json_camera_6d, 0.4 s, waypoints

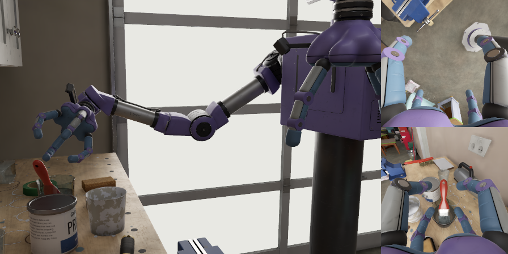R -375 53 1004, -16 54 -83, -65 57 50, 88, tips 0 -55 179, 53 0 179, 0 53 179, -54 0 179. L 260 7 606, 0 99 15, -43 -14 89, 195, tips 0 110 179, 110 0 179, 0 -110 179, -110 0 179. Camera 420, 0 -99 -15
{"right": {"position": [-0.375, 0.053, 1.004], "rotation": [-0.742, -0.618, -0.258, -0.650, 0.573, 0.499], "gripper": 0.088, "thumb": [0.000, -0.055, 0.179], "index": [0.053, 0.000, 0.179], "middle": [0.000, 0.053, 0.179], "ring": [-0.054, 0.000, 0.179]}, "left": {"position": [0.260, 0.007, 0.606], "rotation": [-0.903, 0.067, -0.425, -0.430, -0.140, 0.892], "gripper": 0.195, "thumb": [0.000, 0.110, 0.179], "index": [0.110, 0.000, 0.179], "middle": [0.000, -0.110, 0.179], "ring": [-0.110, 0.000, 0.179]}}

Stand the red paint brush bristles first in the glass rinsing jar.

{"right": {"position": [-0.370, 0.022, 1.031], "rotation": [-0.743, -0.617, -0.260, -0.651, 0.576, 0.494], "gripper": 0.125, "thumb": [0.000, -0.072, 0.179], "index": [0.072, 0.000, 0.179], "middle": [0.000, 0.073, 0.179], "ring": [-0.072, 0.000, 0.179]}, "left": {"position": [0.260, 0.008, 0.606], "rotation": [-0.903, 0.067, -0.425, -0.430, -0.138, 0.892], "gripper": 0.195, "thumb": [0.000, 0.110, 0.179], "index": [0.110, 0.000, 0.179], "middle": [0.000, -0.110, 0.179], "ring": [-0.110, 0.000, 0.179]}}
